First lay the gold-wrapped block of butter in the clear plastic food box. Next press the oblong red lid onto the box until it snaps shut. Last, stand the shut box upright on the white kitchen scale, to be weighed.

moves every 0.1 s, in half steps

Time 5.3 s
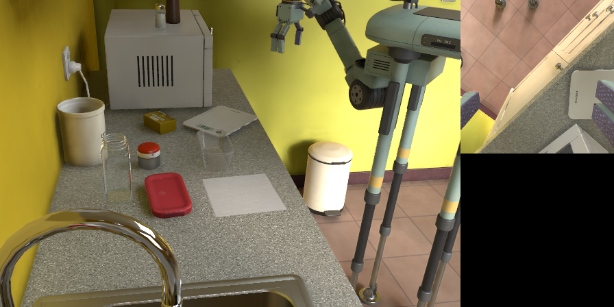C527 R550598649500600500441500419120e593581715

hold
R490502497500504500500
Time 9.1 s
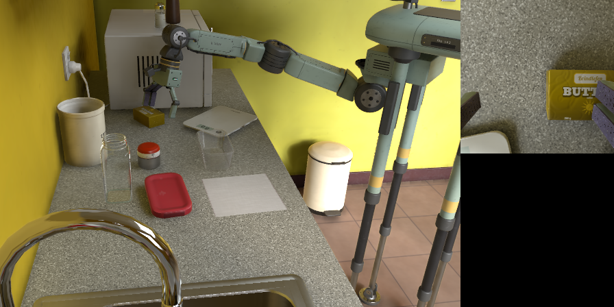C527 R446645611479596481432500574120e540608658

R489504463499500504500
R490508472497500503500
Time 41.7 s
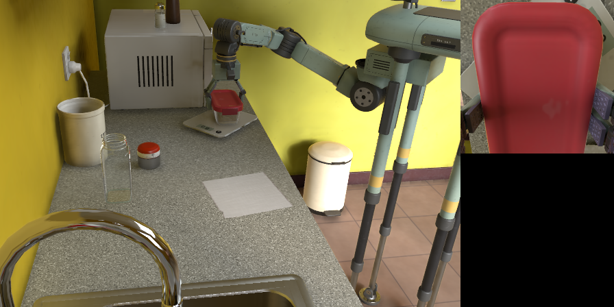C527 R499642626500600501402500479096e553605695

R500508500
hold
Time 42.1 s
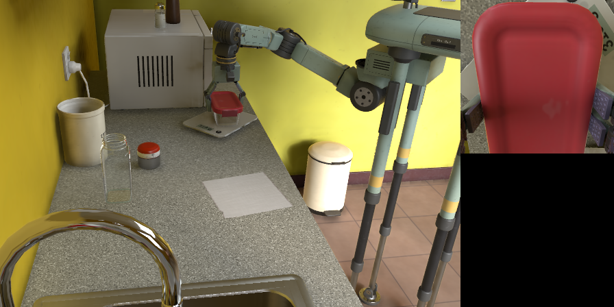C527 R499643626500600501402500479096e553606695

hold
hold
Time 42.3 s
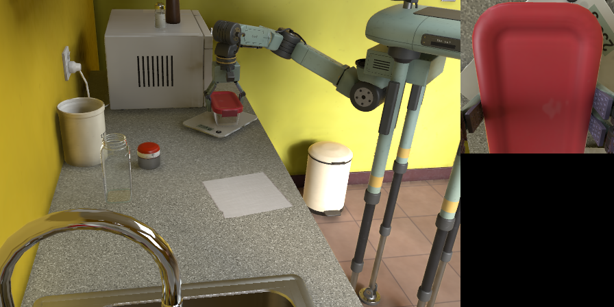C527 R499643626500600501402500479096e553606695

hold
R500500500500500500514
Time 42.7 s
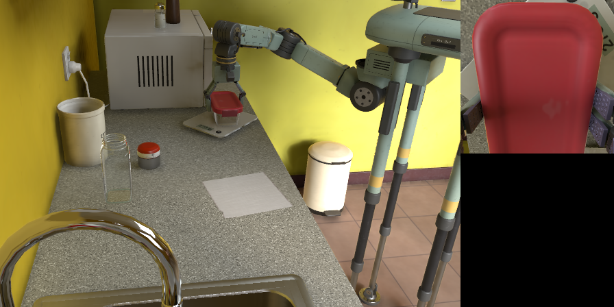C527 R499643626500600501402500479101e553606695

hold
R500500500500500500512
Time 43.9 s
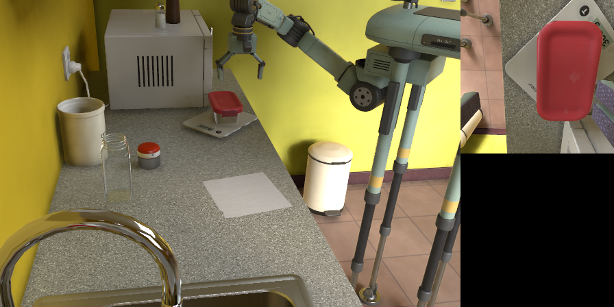C527 R511620629499600501402499479120e559594696

hold
hold
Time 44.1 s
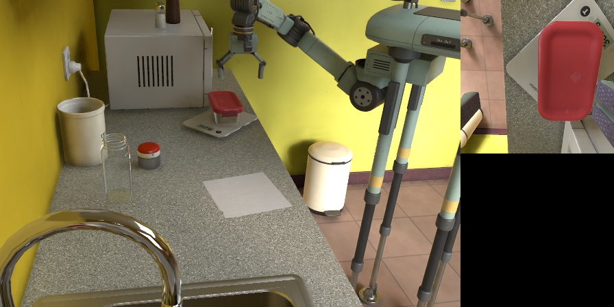C527 R511620629500600501402500479120e559594696

hold
hold
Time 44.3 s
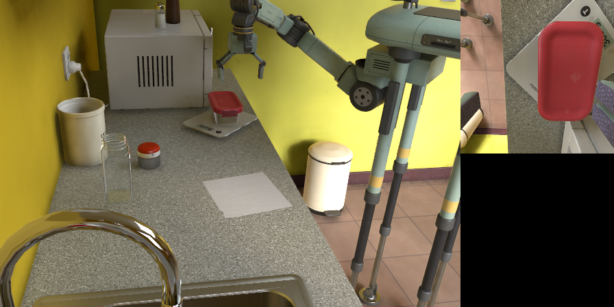C527 R511620629500600501402500479120e559594696

hold
hold
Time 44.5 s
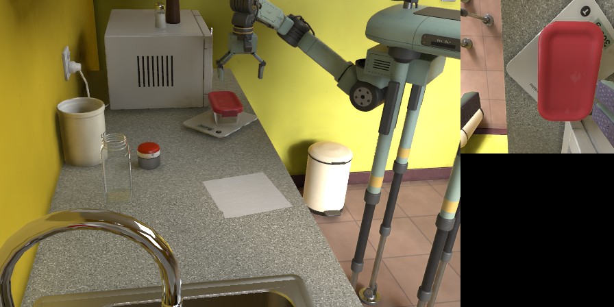C527 R511620629500600501402500479120e559594696

hold
hold
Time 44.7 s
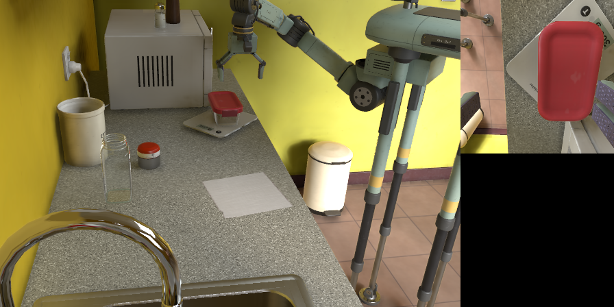C527 R511620629500600501402500479120e559594696

hold
hold
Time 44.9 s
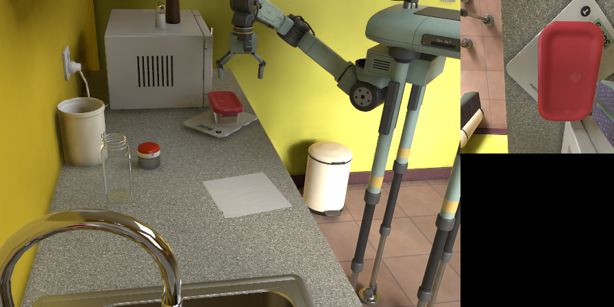C527 R511620629500600501402500479120e559594696

done
